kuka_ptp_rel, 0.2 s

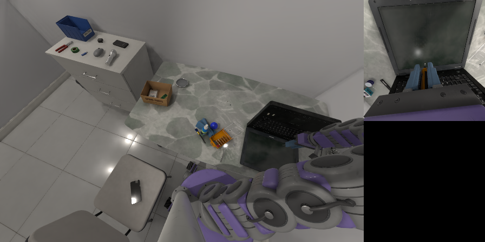R joints 22 14 9 22 -9 17 -44, 508 -238 130, 5 9 -99, -29 95 7, 19. Torso joints 18. Base. Camera 26 172 796, 38 24 -89, 54 -84 0

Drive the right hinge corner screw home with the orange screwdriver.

PTP_REL {A1 1.21, A2 1.34, A3 2.82, A4 -1.96, A5 -0.90, A6 0.15, A7 -3.90}
GRIP(0.0)
